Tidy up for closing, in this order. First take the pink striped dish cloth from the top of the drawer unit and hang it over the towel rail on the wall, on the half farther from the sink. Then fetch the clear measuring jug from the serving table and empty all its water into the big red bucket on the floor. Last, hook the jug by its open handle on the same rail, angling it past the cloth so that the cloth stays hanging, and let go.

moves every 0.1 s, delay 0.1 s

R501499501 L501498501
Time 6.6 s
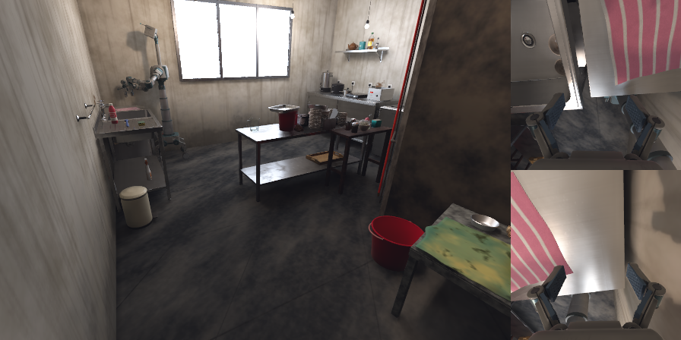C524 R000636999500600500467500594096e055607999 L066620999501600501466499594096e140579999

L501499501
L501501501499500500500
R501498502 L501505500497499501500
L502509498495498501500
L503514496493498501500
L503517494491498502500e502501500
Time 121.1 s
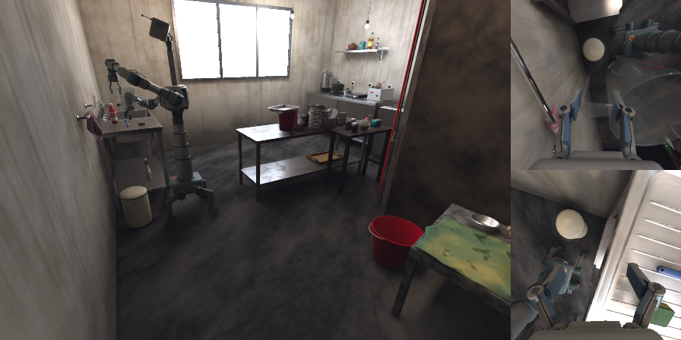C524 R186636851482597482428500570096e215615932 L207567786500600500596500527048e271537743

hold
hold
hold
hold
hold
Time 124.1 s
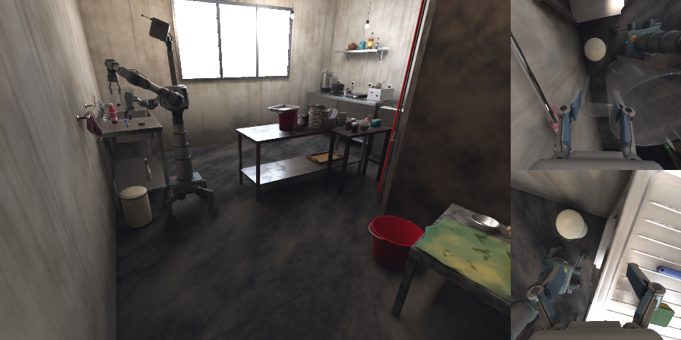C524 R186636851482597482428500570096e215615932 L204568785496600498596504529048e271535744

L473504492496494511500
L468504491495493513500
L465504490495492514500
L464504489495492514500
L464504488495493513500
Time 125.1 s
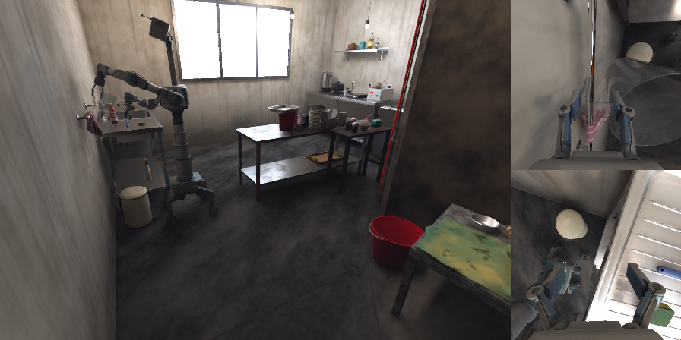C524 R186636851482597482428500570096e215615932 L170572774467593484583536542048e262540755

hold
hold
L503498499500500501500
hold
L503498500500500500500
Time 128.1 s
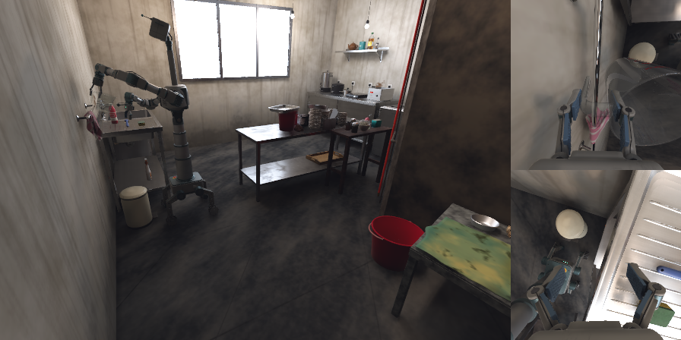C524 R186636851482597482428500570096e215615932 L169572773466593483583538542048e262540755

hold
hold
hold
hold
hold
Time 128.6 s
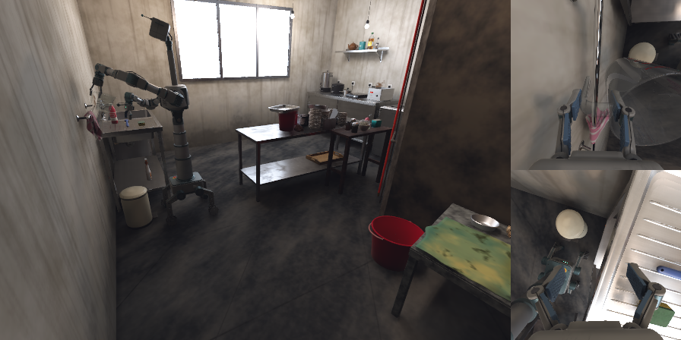C524 R186636851482597482428500570096e215615932 L169572773466593483583538542048e262540755

hold
hold
hold
hold
hold
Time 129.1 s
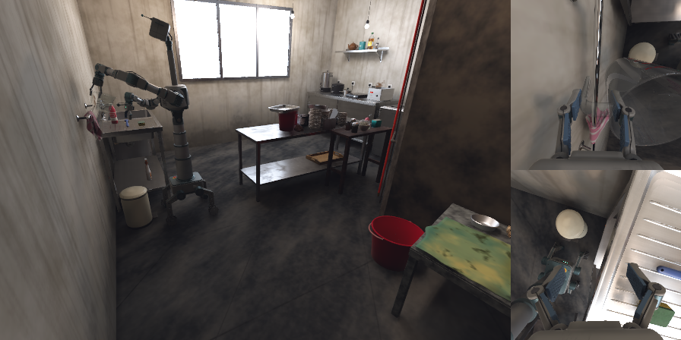C524 R186636851482597482428500570096e215615932 L169572773466593483583538542048e262540755

hold
hold
hold
hold
hold
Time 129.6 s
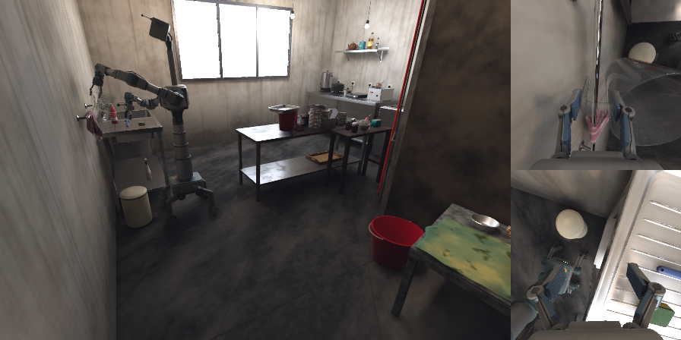C524 R186636851482597482428500570096e215615932 L169572773466593483583538542048e262540755

hold
hold
hold
hold
hold
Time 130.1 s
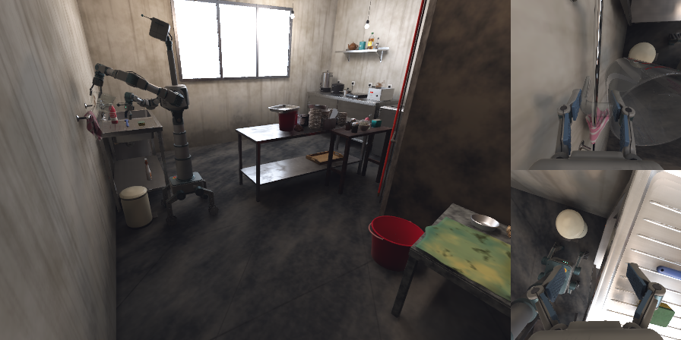C524 R186636851482597482428500570096e215615932 L169572773466593483583538542048e262540755

hold
hold
hold
hold
hold
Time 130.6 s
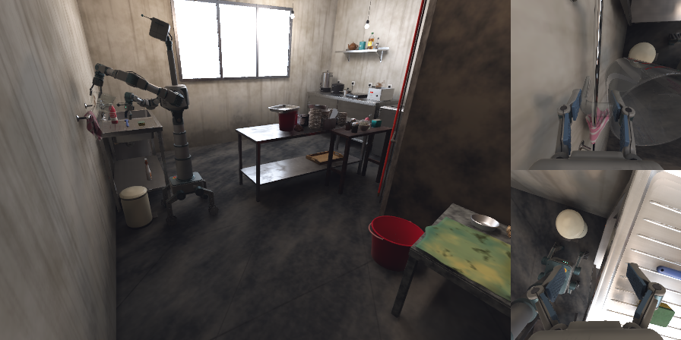C524 R186636851482597482428500570096e215615932 L169572773466593483583538542048e262540755

hold
hold
hold
hold
hold
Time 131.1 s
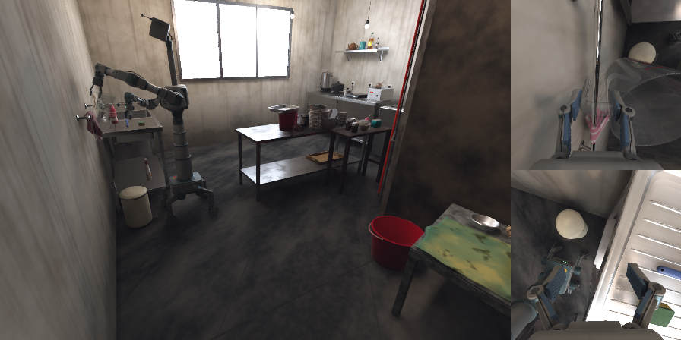C524 R186636851482597482428500570096e215615932 L169572773466593483583538542048e262540755

hold
L498507498
L494515497
L492521497
L492522497
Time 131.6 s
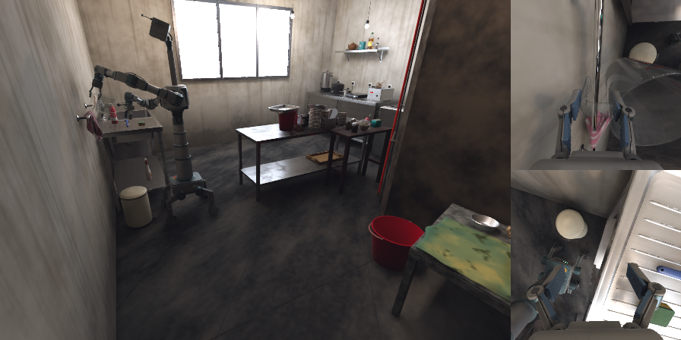C524 R186636851482597482428500570096e215615932 L167578773467593483583537542048e260543756

L493523496500500501500
L494522495499500501500
L495522495499500501500
L495522496499500502500
L495521496499500503500
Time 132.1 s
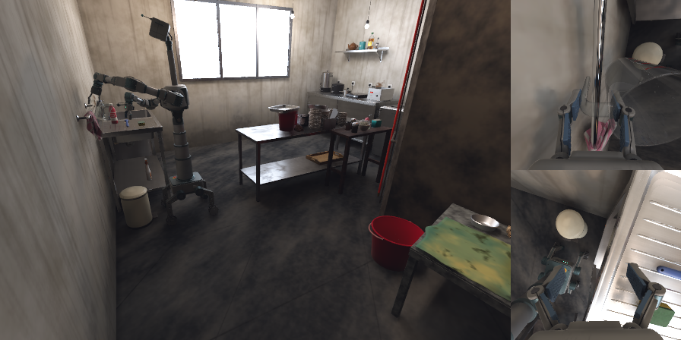C524 R186636851482597482428500570096e215615932 L161593771464591482582540541048e258550754

L496518496498500505500
L498513497497500507500
L500510498496500508500
L501507499496500508500
L501505499497500507500
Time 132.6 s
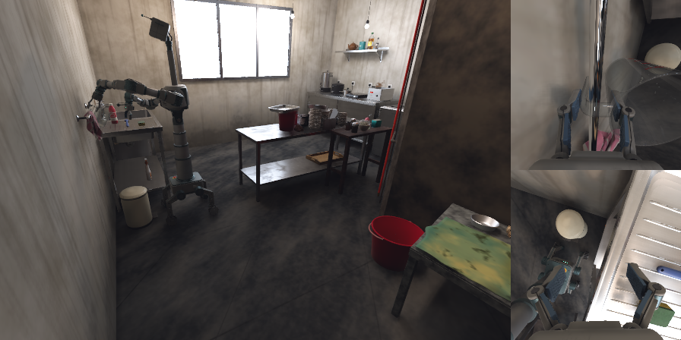C524 R186636851482597482428500570096e215615932 L160600770453585476576552539048e259552749

L501501499498500504500
L502499500
hold
hold
hold
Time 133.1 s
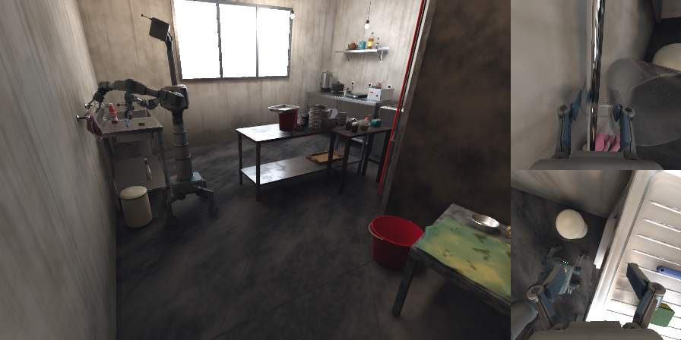C524 R186636851482597482428500570096e215615932 L159601770450583475574556538048e260552748

hold
L503498499
hold
L503498499
hold
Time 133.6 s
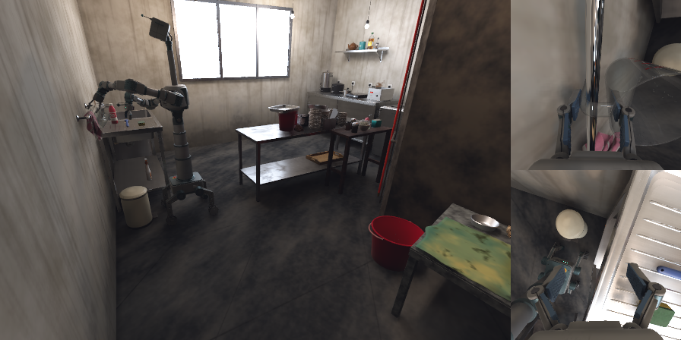C524 R186636851482597482428500570096e215615932 L160601769450583475574556538048e260552748

hold
hold
hold
hold
hold
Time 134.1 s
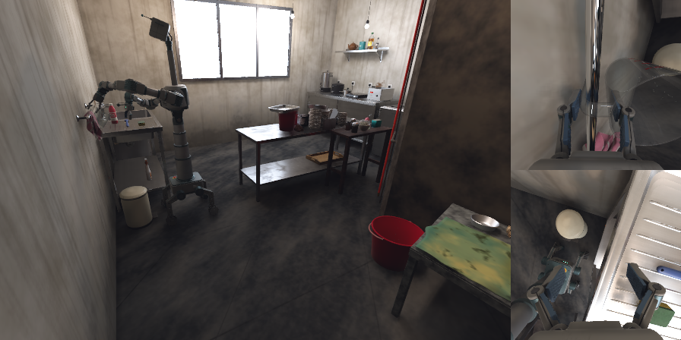C524 R186636851482597482428500570096e215615932 L160601769450583475574556538048e260552748

hold
hold
hold
hold
hold
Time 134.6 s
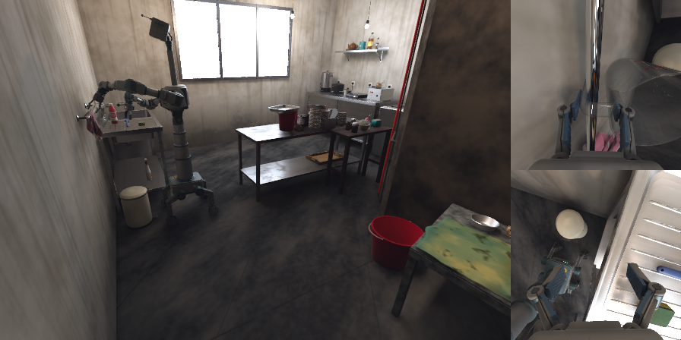C524 R186636851482597482428500570096e215615932 L160601769450583475574556538048e260552748

hold
hold
hold
hold
hold
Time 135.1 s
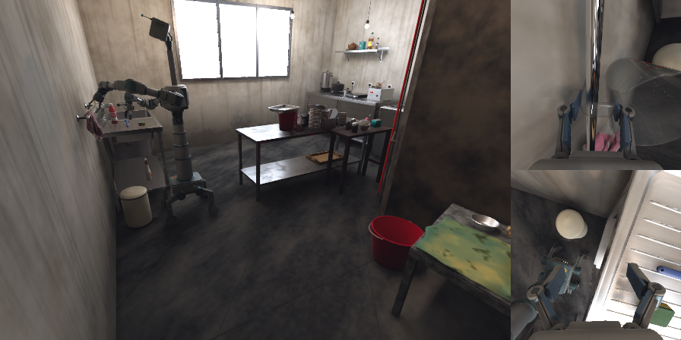C524 R186636851482597482428500570096e215615932 L160601769450583475574556538048e260552748

hold
hold
hold
hold
hold
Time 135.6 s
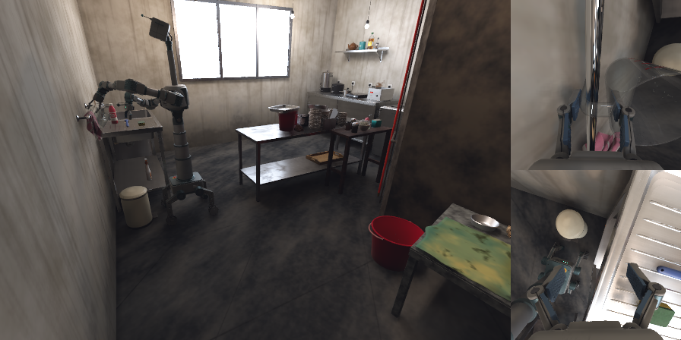C524 R186636851482597482428500570096e215615932 L160601769450583475574556538048e260552748

hold
hold
hold
L502499500500500501524
hold
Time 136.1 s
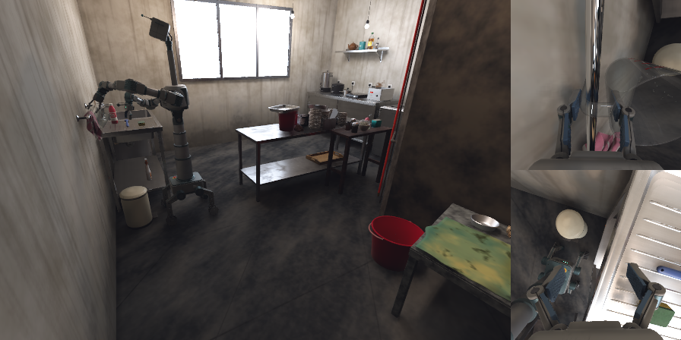C524 R186636851482597482428500570096e215615932 L160601770450583475574556538051e260552748

hold
hold
L502498499
hold
L503497500
